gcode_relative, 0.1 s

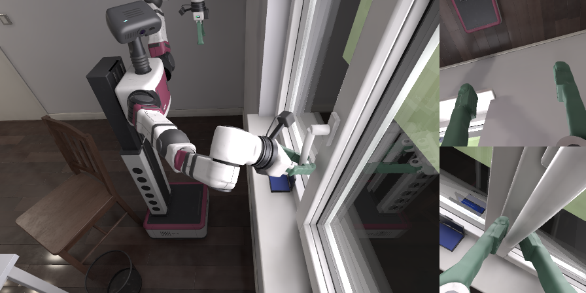R 577 -524 1262, 82 21 -54, 28 -96 5, 13. L 271 292 1270, 0 0 -100, 0 100 0, 100. Camera 411 -875 1675, -6 71 -70, 100 2 -6

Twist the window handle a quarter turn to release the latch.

T1 G91 G1 X-1.0 Y-5.4 Z1.4 A-2.6 B-0.2 C0.1 S1.4
T2 G91 G1 X0.7 Y1.8 Z-0.5 A0.0 B0.0 C-0.1 S100.0
